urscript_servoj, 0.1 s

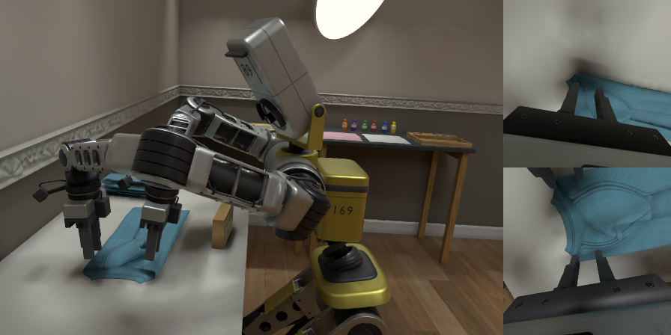R joints 115 -16 -100 79 -72 79 -87, 353 165 834, 15 0 -99, -2 -100 0, 30. L joints 118 30 -121 85 -60 82 44, 482 166 830, -9 1 -100, -2 -100 -1, 30. Torso joints 218. Base. Camera 163 977 1255, -1 -96 -27, -100 0 6
servoj([1.9999, -0.2856, -1.7443, 1.3713, -1.2504, 1.3850, -1.5223]) # right
rq_move(185) # right
servoj([2.0665, 0.5205, -2.1079, 1.4864, -1.0548, 1.4239, 0.7713]) # left
rq_move(186) # left
set_torso([0.218])
set_base([0.000, 0.000, 0.0000])

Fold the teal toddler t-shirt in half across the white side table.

servoj([1.9701, -0.3048, -1.7716, 1.3651, -1.2735, 1.3565, -1.5097]) # right
servoj([2.0416, 0.5221, -2.1165, 1.4977, -1.0739, 1.3936, 0.7786]) # left
set_base([0.000, 0.000, -0.0001])
